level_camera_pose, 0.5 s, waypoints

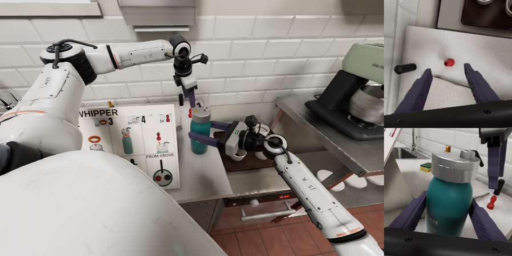R 24 347 389, -81 21 54, 56 0 83, 78. L -12 335 588, 11 94 33, 42 26 -87, 65. Base. Head 43 41. Camera 1367, 0 66 75, 100 0 0
R506587347419521554556500583078 L497584397511594533542526413065 B500500500 E500500

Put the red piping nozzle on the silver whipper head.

R506587347419521554556501583067 L497589403513590541569522431065
